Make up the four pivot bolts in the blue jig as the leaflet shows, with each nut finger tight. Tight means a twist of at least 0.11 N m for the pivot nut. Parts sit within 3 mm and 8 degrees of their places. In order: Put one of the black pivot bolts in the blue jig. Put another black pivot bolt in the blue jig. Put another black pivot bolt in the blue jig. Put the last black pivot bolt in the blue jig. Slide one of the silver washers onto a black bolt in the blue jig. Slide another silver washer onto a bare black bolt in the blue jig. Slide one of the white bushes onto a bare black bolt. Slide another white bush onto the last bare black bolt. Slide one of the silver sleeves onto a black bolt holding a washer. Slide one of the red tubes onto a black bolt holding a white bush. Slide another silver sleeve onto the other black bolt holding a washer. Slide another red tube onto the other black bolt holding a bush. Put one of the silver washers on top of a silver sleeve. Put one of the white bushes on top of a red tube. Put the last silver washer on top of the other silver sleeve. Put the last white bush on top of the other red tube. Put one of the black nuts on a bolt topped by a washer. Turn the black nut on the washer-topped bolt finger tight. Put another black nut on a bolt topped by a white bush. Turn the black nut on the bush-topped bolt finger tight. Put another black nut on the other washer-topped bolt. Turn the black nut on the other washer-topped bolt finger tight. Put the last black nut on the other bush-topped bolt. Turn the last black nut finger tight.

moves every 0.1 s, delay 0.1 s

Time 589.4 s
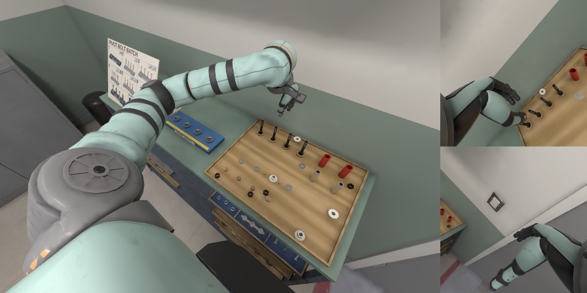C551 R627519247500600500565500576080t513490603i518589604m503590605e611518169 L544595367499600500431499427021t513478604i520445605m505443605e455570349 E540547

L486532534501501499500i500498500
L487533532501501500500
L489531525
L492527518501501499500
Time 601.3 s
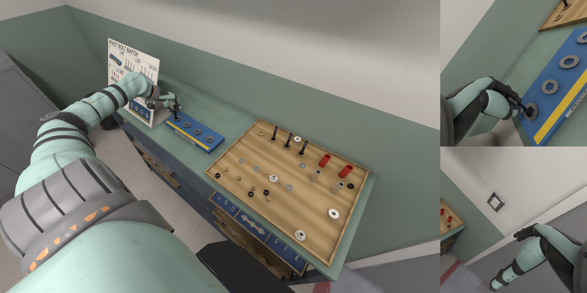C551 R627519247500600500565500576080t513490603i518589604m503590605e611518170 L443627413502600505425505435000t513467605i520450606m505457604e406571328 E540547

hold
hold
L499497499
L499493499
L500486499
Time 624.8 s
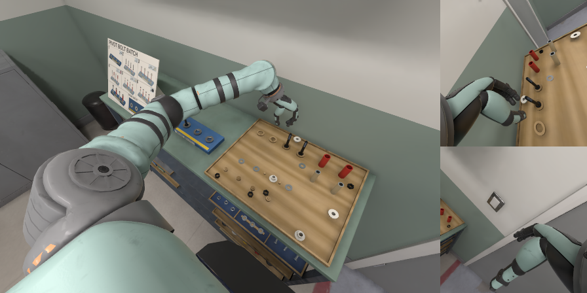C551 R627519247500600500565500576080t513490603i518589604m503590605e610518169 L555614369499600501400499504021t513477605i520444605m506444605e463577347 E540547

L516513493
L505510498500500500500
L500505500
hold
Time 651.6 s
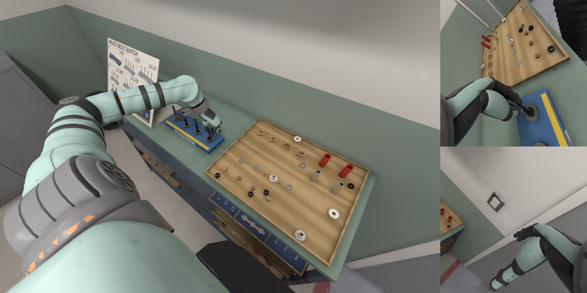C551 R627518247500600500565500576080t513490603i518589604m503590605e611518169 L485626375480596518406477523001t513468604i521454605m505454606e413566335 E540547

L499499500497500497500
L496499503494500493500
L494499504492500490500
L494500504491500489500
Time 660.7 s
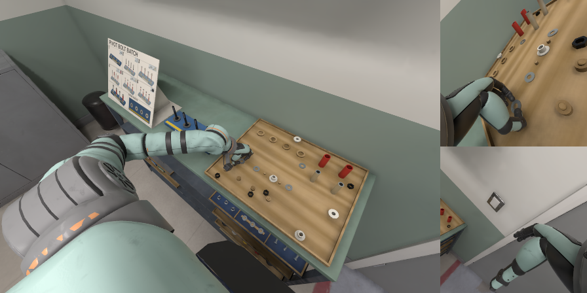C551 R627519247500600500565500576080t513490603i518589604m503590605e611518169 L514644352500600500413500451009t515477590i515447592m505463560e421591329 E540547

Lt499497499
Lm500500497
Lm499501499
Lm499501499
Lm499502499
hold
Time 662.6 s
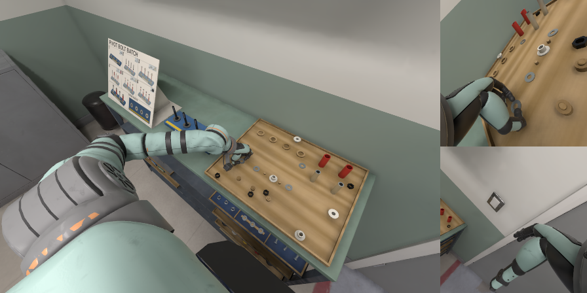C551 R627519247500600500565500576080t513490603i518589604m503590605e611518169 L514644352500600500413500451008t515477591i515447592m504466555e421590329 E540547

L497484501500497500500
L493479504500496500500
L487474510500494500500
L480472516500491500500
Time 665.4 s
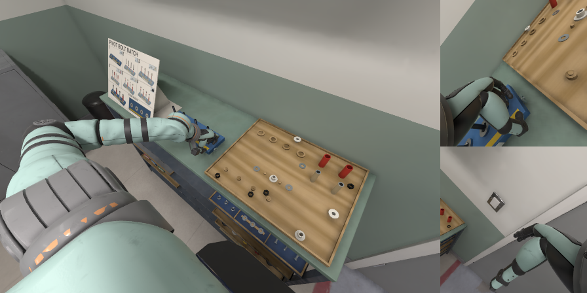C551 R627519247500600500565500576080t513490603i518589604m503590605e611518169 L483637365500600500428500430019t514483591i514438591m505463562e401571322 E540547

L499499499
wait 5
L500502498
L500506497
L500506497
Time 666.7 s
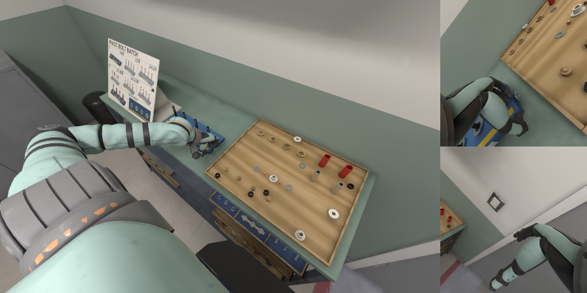C551 R627519247500600500565500576080t513490603i518589604m503590605e611518169 L484641364500600500428500430019t514483591i514438591m505463562e401575321 E540547

L502499497
L502499497
L502499497
L503497497
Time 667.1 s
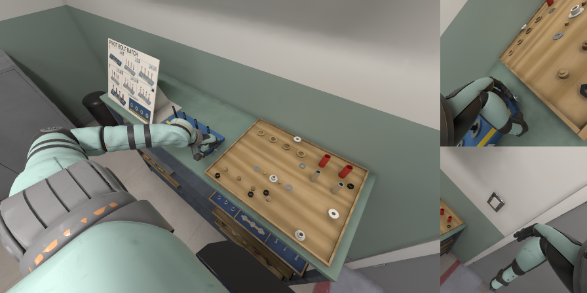C551 R627519247500600500565500576080t513490603i518589604m503590605e611518169 L485641363500600500428500430019t514483591i514438591m505463562e402576321 E540547

L504495497
L507493500
L511491503
L511490503
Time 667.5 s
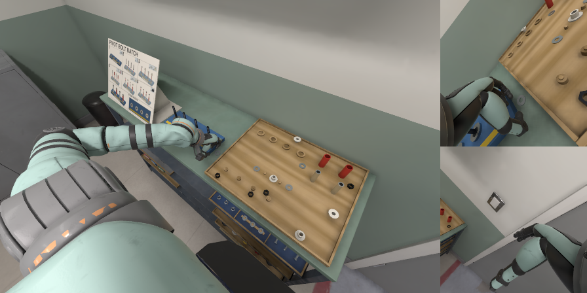C551 R627519247500600500565500576080t513490603i518589604m503590605e611518170 L488639363500600500428500430019t514483591i514438591m505463562e404577323 E540547

L509492503
L505494501
hold
hold
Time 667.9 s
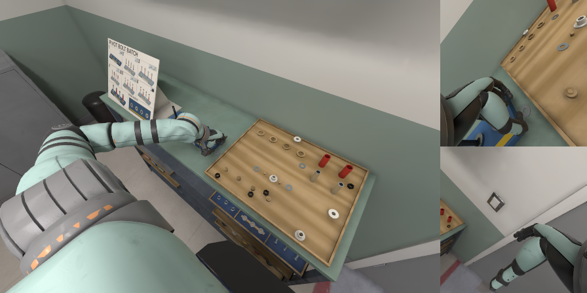C551 R627519247500600500565500576080t513490603i518589604m503590605e611518169 L491637364500600500428500430019t514483591i514438591m505463562e405577325 E540547

hold
L500499500
hold
hold
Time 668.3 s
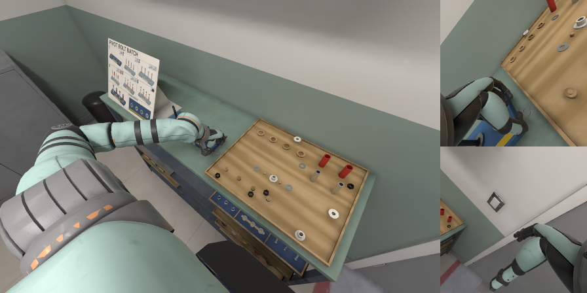C551 R627519247500600500565500576080t513490603i518589604m503590605e611518169 L491637364500600500428500430019t514483591i514438591m505463562e405577325 E540547

hold
hold
L499502500
L500507502500499500500
L500512502500498500500
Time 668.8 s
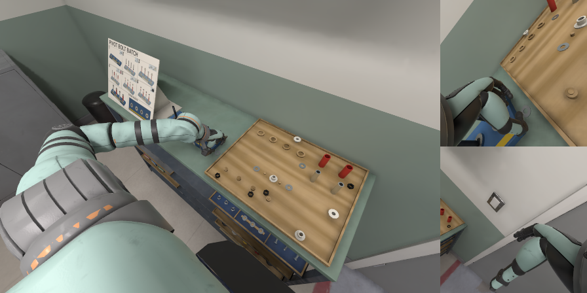C551 R627519247500600500565500576080t513490603i518589604m503590605e611518169 L491638364500600500428500430019t514483591i514438591m505463562e406579324 E540547

L500515501
L499514500
L499511499500500500500
L500507499
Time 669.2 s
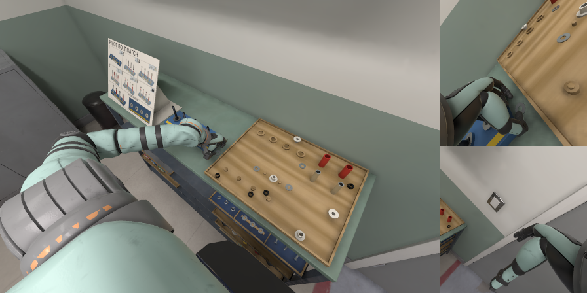C551 R627519247500600500565500576080t513490603i518589604m503590605e611518169 L491644365500600500429500429019t514483591i514438591m505463562e407583323 E540547

L500503499
hold
hold
Lt500497499i500502500
Lt500495499i500505500
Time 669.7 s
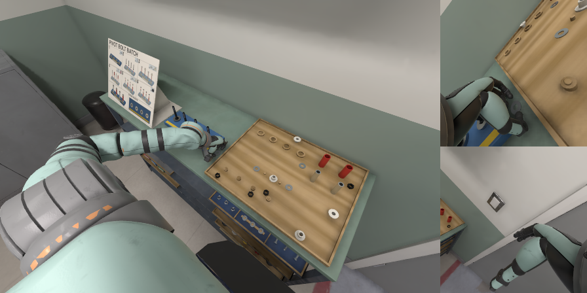C551 R627519247500600500565500576080t513490603i518589604m503590605e611518169 L491646365500600500429500429019t514482591i514438591m505463562e407584323 E540547

Lt500495500
Li500505500
Li500505500
Lt500499500
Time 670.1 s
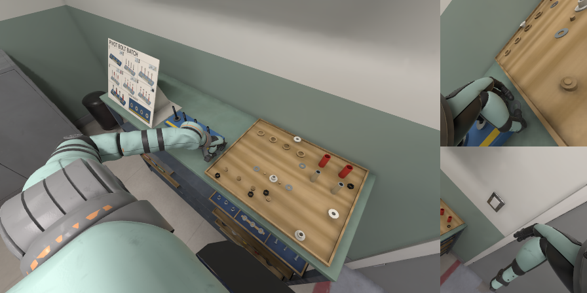C551 R627519247500600500565500576080t513490603i518589604m503590605e611518169 L491646365500600500429500429011t514478591i514444591m505463562e407584323 E540547

Lt500498500i500505501
Lt501497500i501505501
Lt500500499i500501499
Lt500498498i500503498m500500498
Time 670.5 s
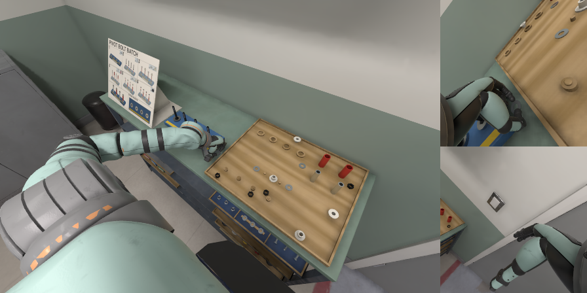C551 R627519247500600500565500576080t513490603i518589604m503590605e611518170 L491646365500600500429500429009t514477591i515447592m505463562e407584323 E540547

Lt500497498m500500497
Lt501495498i501504498
Lm500500497
Lt500496498m500500497
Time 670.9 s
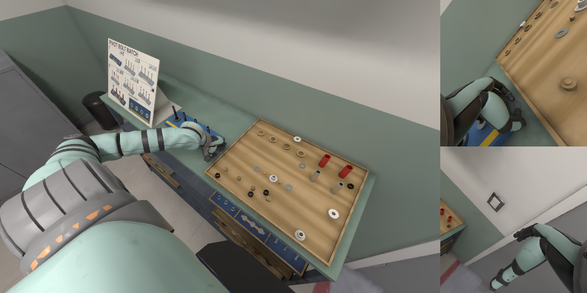C551 R627519247500600500565500576080t513490603i518589604m503590605e611518169 L491646365500600500429500429009t515477591i515446592m505463559e407584323 E540547

hold
Lm499501499
Lt499497499i500504499m499501499
hold
Lt500497499m500501499
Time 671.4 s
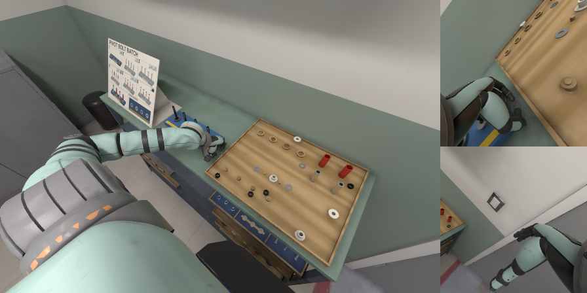C551 R627519247500600500565500576080t513490603i518589604m503590605e611518170 L491646365500600500429500429009t514477591i515446592m504464556e407584323 E540547

Lm500501499
Lm500501499
hold
hold
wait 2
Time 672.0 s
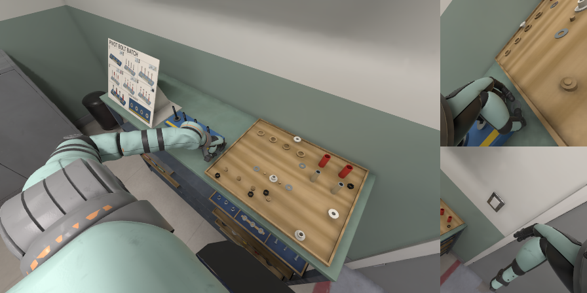C551 R627519247500600500565500576080t513490603i518589604m503590605e611518170 L491646365500600500429500429008t515477591i515446592m504465555e407584323 E540547

L499495500
L499491500
L499483500500498500500
L498475500500496500500
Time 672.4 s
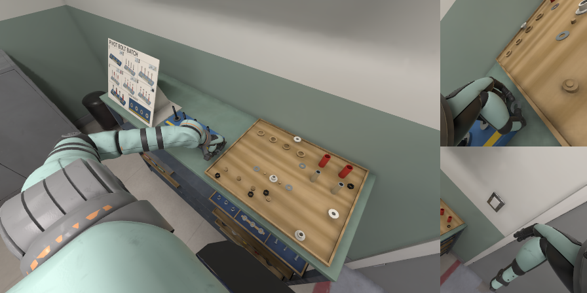C551 R627519247500600500565500576080t513490603i518589604m503590605e611518169 L491642365500600500430500428008t515477591i515447592m504465555e407582323 E540547

L496468503500494500500
L492462507500493500500
L487458512500492500500
L481458517500491500500
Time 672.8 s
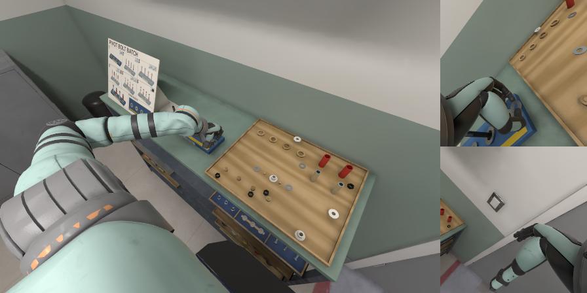C551 R627519247500600500565500576080t513490603i518589604m503590605e611518169 L488626369500600500438500421008t515477591i515447592m504465555e404570326 E540547

L476464523500491500500
L471472528500491500500e493469498
L467483532500490500500e494480496
L465493534500490501500e495488496
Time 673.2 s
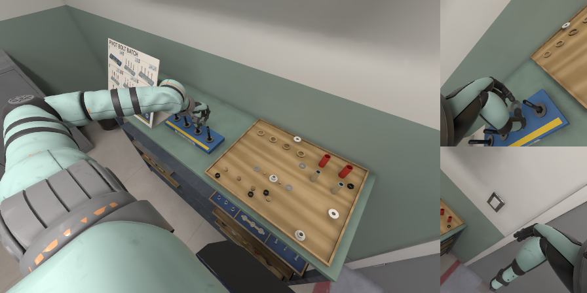C551 R627519247500600500565500576080t513490603i518589604m503590605e611518169 L475614381501600500451500413008t515477591i515447592m504465555e400556325 E540547

L464497535500491501500e498494498
L463498535501491500500
L463499535501490500500
L464500534501490501500
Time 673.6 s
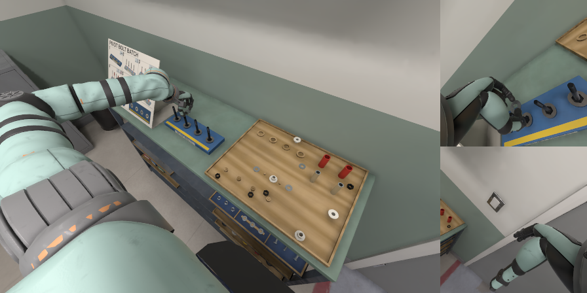C551 R627519248500600500565500576080t513490603i518589604m503590605e611518169 L460614397501600499464500407008t515477591i515447592m504465555e399555325 E540547

L466500532501491501500
L470501529501493501500
L476504523501494501500
L483507516500495501500
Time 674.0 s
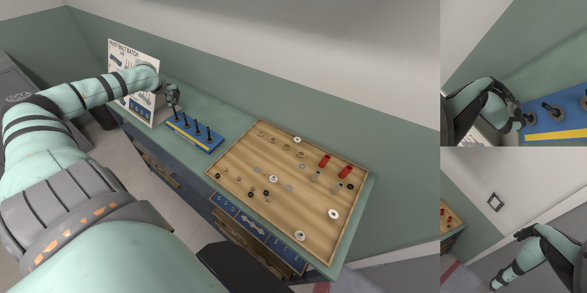C551 R627519248500600500565500576080t513490603i518589604m503590605e611518169 L447615410500600500475500403008t515477591i515447592m504465555e402558327 E540547

L490508508500497500500
L496507503501498500500
L499503500
hold
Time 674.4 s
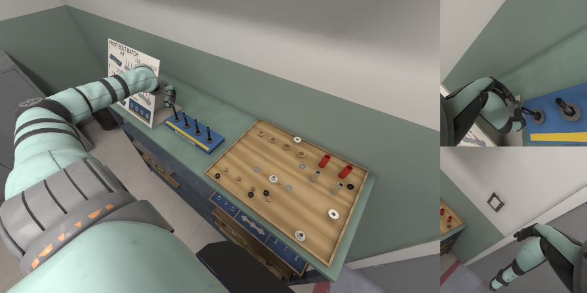C551 R627519248500600500565500576080t513490603i518589604m503590605e611518169 L444619413500600500478500402008t515477591i515447592m504465555e403561327 E540547

hold
hold
hold
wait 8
L500502498499500497500
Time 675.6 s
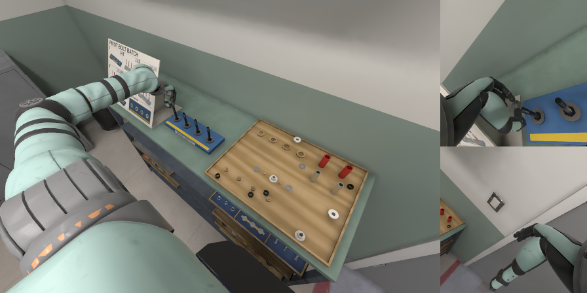C551 R627519248500600500565500576080t513490603i518589604m503590605e611518169 L444619413500600500478500402008t515477591i515447592m504465555e403561327 E540547

L499505498499500495500
L499505498
L500503498500500499500
L500502499
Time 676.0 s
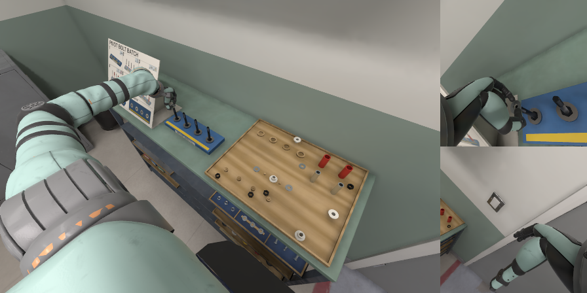C551 R627519248500600500565500576080t513490603i518589604m503590605e611518169 L444621413505600499478500402008t515477591i515447592m504465555e403563327 E540547

L500502499
L500503499
L500504499
L500503499
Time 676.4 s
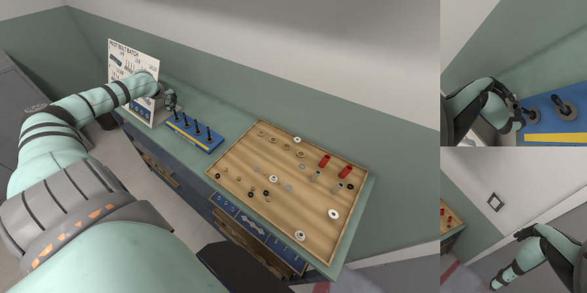C551 R627519248500600500565500576080t513490603i518589604m503590605e611518169 L444624413505600499478500402008t515477591i515447592m504465555e403565327 E540547

hold
hold
hold
L499500499499500495500
L498503499498500489500
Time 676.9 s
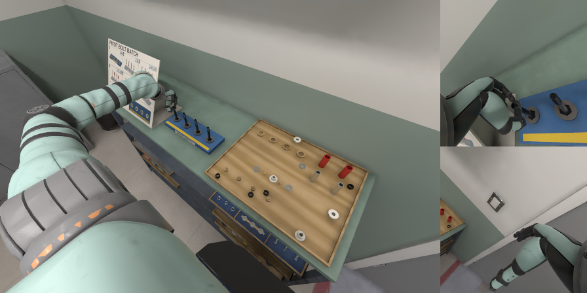C551 R627519248500600500565500576080t513490603i518589604m503590605e611518169 L444624413506600498478500402008t515477591i515447592m504465555e403566327 E540547

L498505499498500487500
L498507499498500488500
L499511499499500493500
L500516499
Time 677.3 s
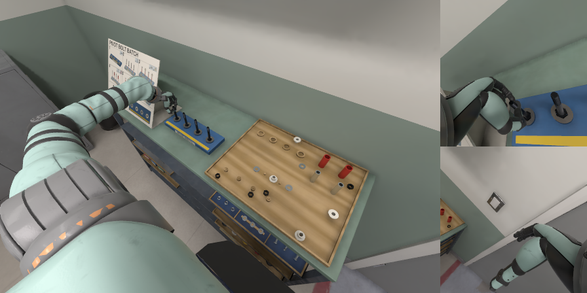C551 R627519248500600500565500576080t513490603i518589604m503590605e611518169 L444628413523597495478500402008t515477591i515447592m504465555e404572325 E540547

L501518499
L500518498
L500513499
L500508499
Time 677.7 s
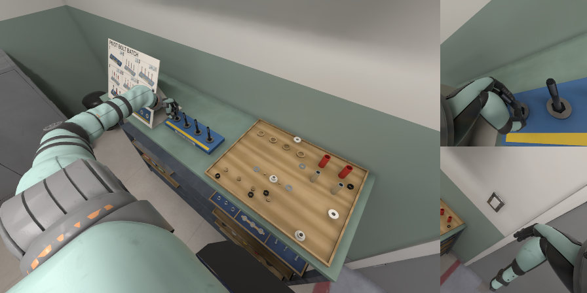C551 R627519248500600500565500576080t513490603i518589604m503590605e611518169 L444636413524597495478500403008t515477591i515447592m504465555e406577325 E540547

hold
L499500499
hold
L500498499
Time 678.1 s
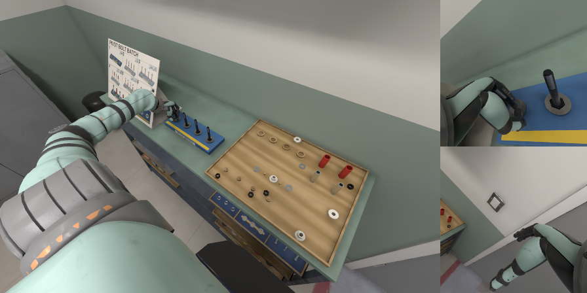C551 R627519248500600500565500576080t513490603i518589604m503590605e611518169 L444638413524597495478500403008t515477591i515447592m504465555e406578325 E540547

Lt500498499i500503499m500501499
Lt500499500i500501500m500500499
Lt500501500i500499500m500499500
Lt500502500i500498500m500500501
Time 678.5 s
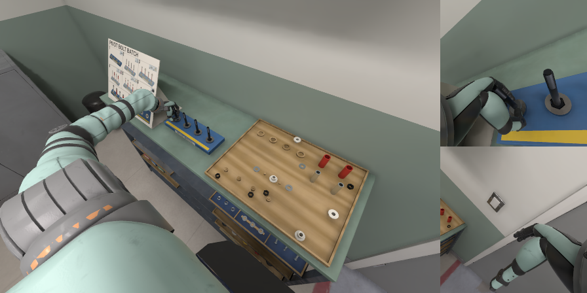C551 R627519248500600500565500576080t513490603i518589604m503590605e611518169 L444638413524597495478500403008t515477591i515447592m504465554e406578325 E540547

Lt500503500i500497500m500500501
Lt499505500i499493500m500500503
Lt499503500m501499504
Li499496499m501499505
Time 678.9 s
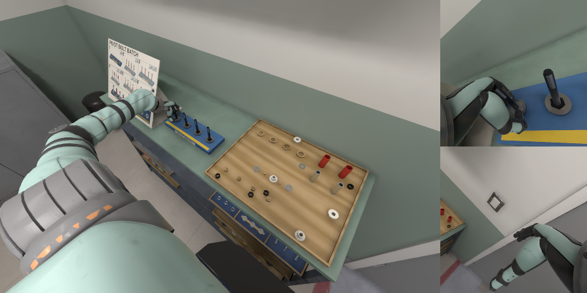C551 R627519248500600500565500576080t513490603i518589604m503590605e611518169 L444638413524597495478500402016t514481591i514441592m505465557e406578325 E540547

Li500499499m501499504
Lm500499503
hold
hold
L500492499t500502500i500498500
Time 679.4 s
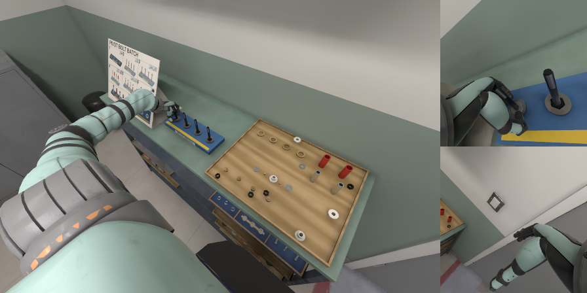C551 R627519248500600500565500576080t513490603i518589604m503590605e611518169 L444638413524597495478500402017t514482591i514440591m505464562e406578325 E540547

L500484499
L500474498i500499500
L501465497
L509466491500503501500
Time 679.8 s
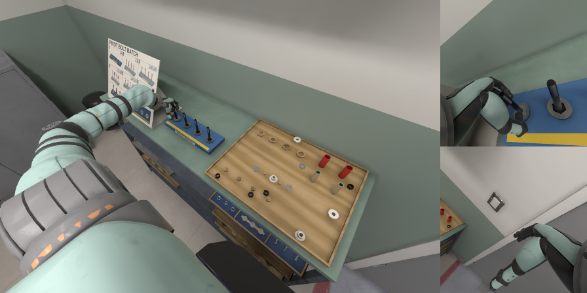C551 R627519248500600500565500576080t513490603i518589604m503590605e611518169 L444630413524597495478500402020t514483591i514438591m505464562e403571325 E540547

L519472484501506501500
L528482476501509501500
L535491471501511502500
L537496468502512502500
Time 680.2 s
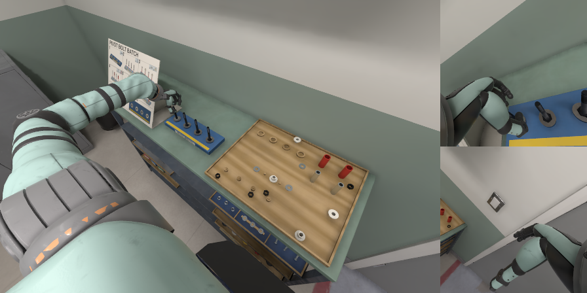C551 R627519248500600500565500576080t513490603i518589604m503590605e611518169 L454620405521598495468501405020t514483591i514438591m505464562e399563323 E540547

L538498467502513502500
L538498468501513502500
L538498468501512502500e503504503
L538498467502512502500e505508504
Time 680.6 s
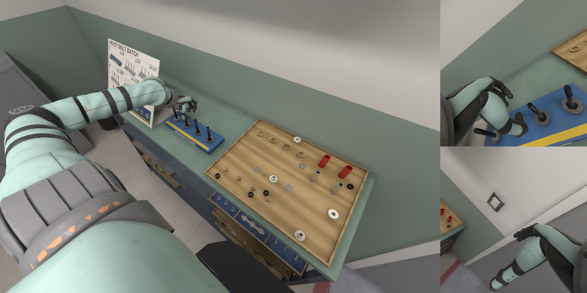C551 R627519248500600500565500576080t513490603i518589604m503590605e611518169 L470620391516599494451502413020t514483591i514438591m505464562e399563324 E540547

L538498467502513502500e507508506
L538498468501513502500e510511508
L537498468501512502500
L537498468502512502500
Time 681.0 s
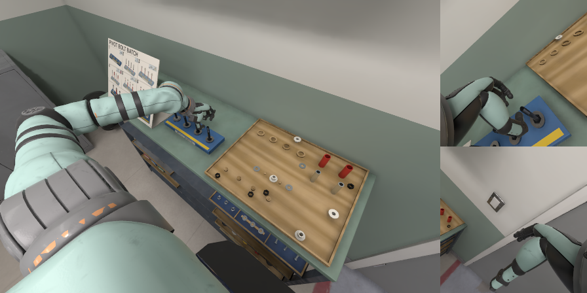C551 R627519247500600500565500576080t513490603i518589604m503590605e611518169 L487619376510599495435503424020t514483591i514438591m505464562e403567327 E540547

L537499468502512501500
L538501468501512501500
L538503468501513502500
L537505468502513502500
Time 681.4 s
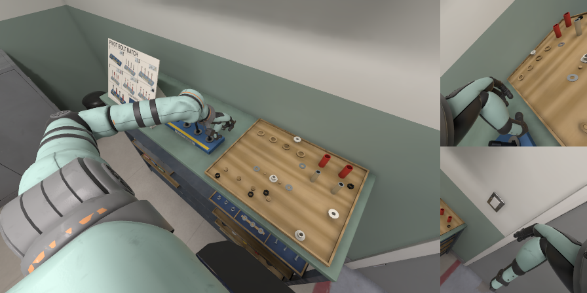C551 R627519247500600500565500576080t513490603i518589604m503590605e611518169 L504620362506600496422502437020t514483591i514438591m505464562e412575332 E540547

L536507469502512502500
L535511470502512502500
L533515471501512502500
L526519476501510502500
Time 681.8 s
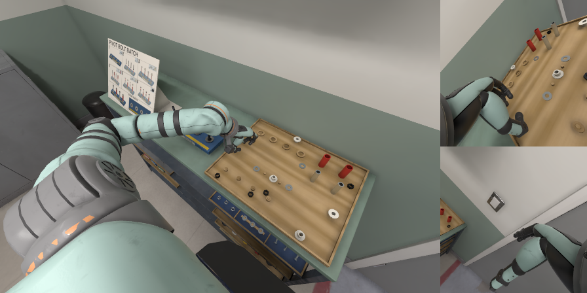C551 R627519247500600500565500576080t513490603i518589604m503590605e611518169 L520625349502600499412501453020t514483591i514438591m505464562e426586335 E540547

L518521483501508501500
L510517490501506500500
L503511496
L499505499500501500500
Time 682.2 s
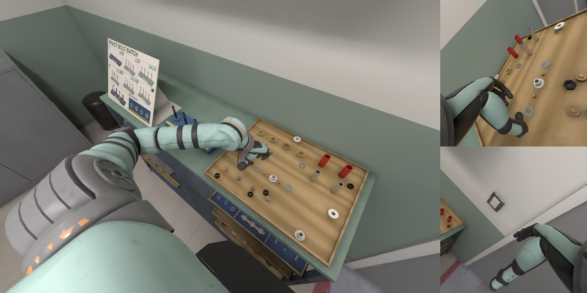C551 R627519247500600500565500576080t513490603i518589604m503590605e611518169 L527634342500600500407500463020t514483591i514438591m505464562e431592334 E540547

L499501499
hold
hold
hold
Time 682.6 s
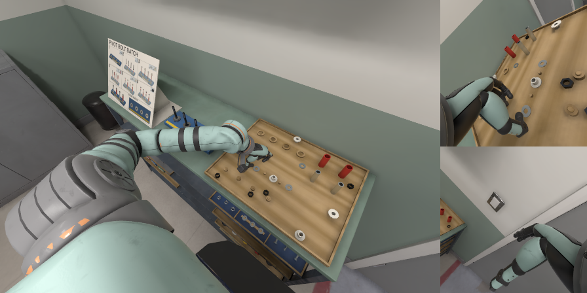C551 R627519247500600500565500576080t513490603i518589604m503590605e611518169 L527635342500600500407500464020t514483591i514438591m505464562e431592334 E540547

hold
hold
L498499501
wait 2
L500498499
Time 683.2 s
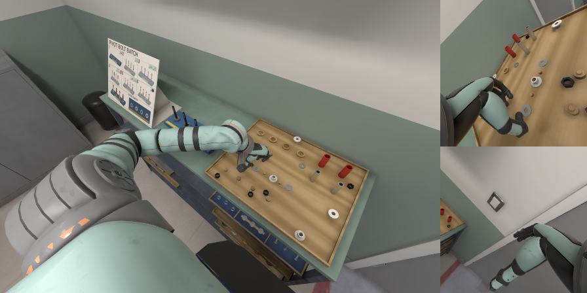C551 R627519247500600500565500576080t513490603i518589604m503590605e611518169 L527635343500600500407500464020t514483591i514438591m505464562e431592334 E540547

hold
hold
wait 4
L500503500
L501507500
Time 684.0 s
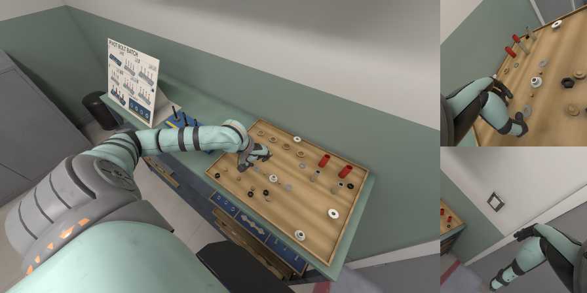C551 R627519247500600500565500576080t513490603i518589604m503590605e611518169 L527635343500600500407500464020t514483591i514438591m505464562e431592333 E540547

L500511500
L499515500
L500514500e501511492
L499511500
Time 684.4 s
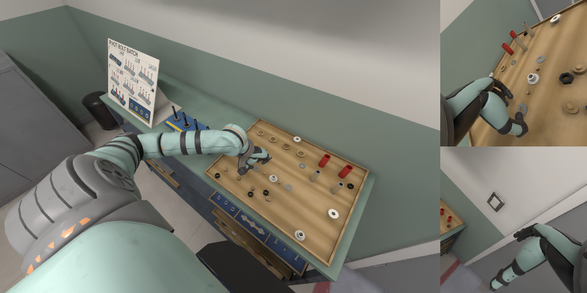C551 R627519247500600500565500576080t513490603i518589604m503590605e611518169 L527641343500600500407500464020t514483591i514438591m505464562e432596331 E540547

L499507499
L499503499
hold
hold
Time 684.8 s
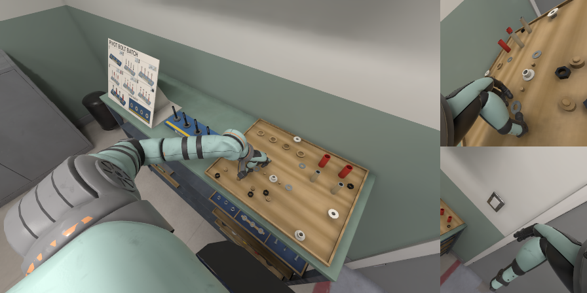C551 R627519247500600500565500576080t513490603i518589604m503590605e611518169 L527644343500600500407500464020t514483591i514438591m505464562e432597330 E540547

hold
Lt501495499i501505500
hold
Li500505500
L500499500t500497500i500505500
Li500505500
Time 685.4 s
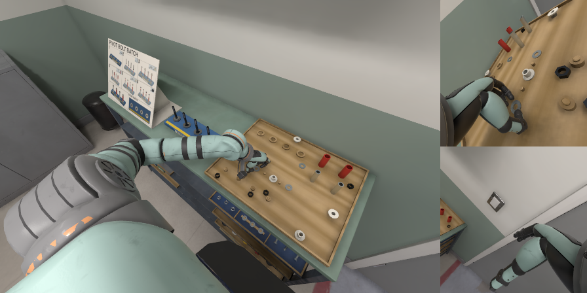C551 R627519247500600500565500576080t513490603i518589604m503590605e611518169 L527644343500600500407500464013t514479590i514443591m505464562e432597330 E540547

Li501505500
Li500501500
Lt500499499i500502499
Lt500497498i500503498m500500498
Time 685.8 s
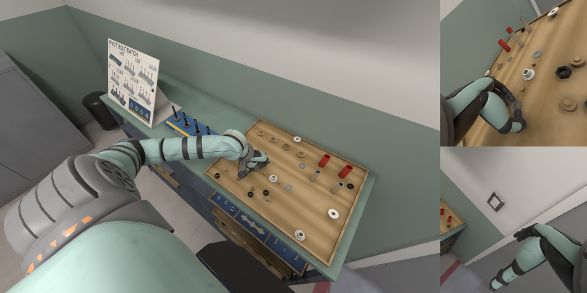C551 R627519247500600500565500576080t513490603i518589604m503590605e611518169 L527644343500600500407500464011t514478591i515446592m505464562e432597330 E540547

Lm500500497
Lt500496499i501505498
Lm500500497
Lm500500497
